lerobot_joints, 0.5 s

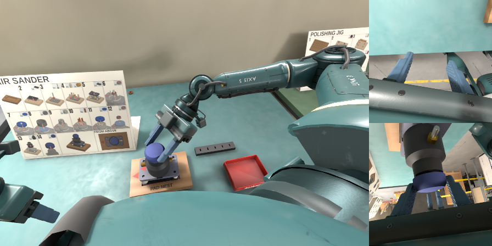R joints 81 63 -96 124 -61 44 -57, 335 -84 161, -12 76 -64, -99 -16 0, 56. L joints 100 58 -104 135 -89 83 -140, 317 200 155, -1 0 -100, -58 -82 1, 63. Torso joints 460. Base. Head -30 48. Camera 97 -39 526, 58 -33 -74, -50 -87 0
{"right_j1.pos": 81.0, "right_j2.pos": 62.6, "right_j3.pos": -96.3, "right_j4.pos": 124.2, "right_j5.pos": -61.1, "right_j6.pos": 44.5, "right_j7.pos": -56.5, "right_grip.pos": 51, "left_j1.pos": 100.4, "left_j2.pos": 58.4, "left_j3.pos": -104.3, "left_j4.pos": 134.7, "left_j5.pos": -89.3, "left_j6.pos": 82.6, "left_j7.pos": -139.7, "left_grip.pos": 57, "t1.pos": 460.3, "forward.pos": 0.0, "left.pos": 0.0, "turn_left.pos": 0.0, "pan.pos": -30.0, "tilt.pos": 48.0}

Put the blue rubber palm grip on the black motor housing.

{"right_j1.pos": 80.5, "right_j2.pos": 62.5, "right_j3.pos": -96.5, "right_j4.pos": 124.0, "right_j5.pos": -61.4, "right_j6.pos": 44.1, "right_j7.pos": -56.8, "right_grip.pos": 41, "left_j1.pos": 100.4, "left_j2.pos": 58.4, "left_j3.pos": -104.3, "left_j4.pos": 134.7, "left_j5.pos": -89.3, "left_j6.pos": 82.6, "left_j7.pos": -139.7, "left_grip.pos": 57, "t1.pos": 460.3, "forward.pos": -0.1, "left.pos": 0.2, "turn_left.pos": 0.0, "pan.pos": -30.0, "tilt.pos": 48.0}
